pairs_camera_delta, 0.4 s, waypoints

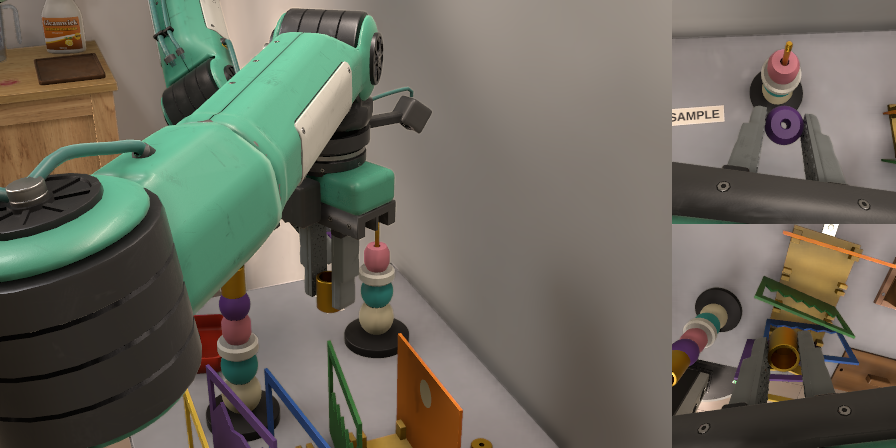R -6 56 781, 1 90 43, 72 29 -63, 23. L -10 21 987, 58 70 42, 12 44 -89, 30. Camera 590, -2 -90 -44

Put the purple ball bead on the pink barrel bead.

R: position x=+0 y=+0 z=+0 rotation rx=+0.2 ry=-0.5 rz=-0.3 grip=-23 | L: position x=+10 y=-53 z=-19 rotation rx=-0.2 ry=+0.1 rz=-0.2 grip=-5
